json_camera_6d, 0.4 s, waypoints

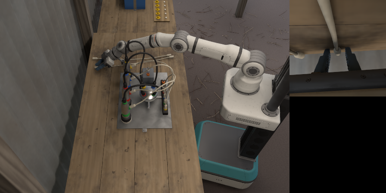R -305 -194 1695, -78 48 39, 16 76 -63, 32. Base. Camera 2057, 0 -63 -77
{"arm": {"position": [-0.305, -0.194, 1.695], "rotation": [0.599, 0.430, 0.675, 0.160, 0.762, -0.628], "gripper": 0.032}, "base": [0.000, 0.000, 0.000]}

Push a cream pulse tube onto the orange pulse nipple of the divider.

{"arm": {"position": [-0.305, -0.193, 1.695], "rotation": [0.599, 0.434, 0.673, 0.149, 0.765, -0.627], "gripper": 0.000}, "base": [0.000, 0.000, 0.000]}
